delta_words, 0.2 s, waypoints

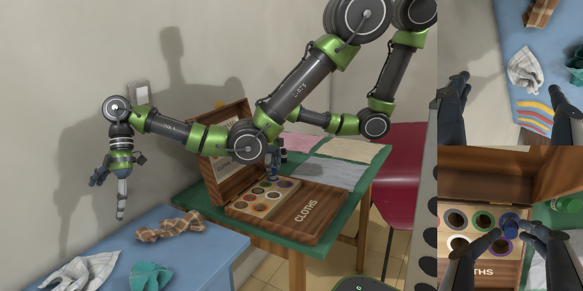R 159 507 1059, 0 100 3, 48 -3 88, 29, tips 0 -23 145, 12 22 147, -12 23 147. L -340 384 720, -48 88 0, 62 33 -71, 126, tips 0 75 145, 12 -74 147, -12 -74 147. Base. Camera 1357, -3 34 94, 100 10 0

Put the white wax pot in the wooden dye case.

R left 1 up 10 near 1t500500500i500501500m500500500 L right 0 tipaway 0
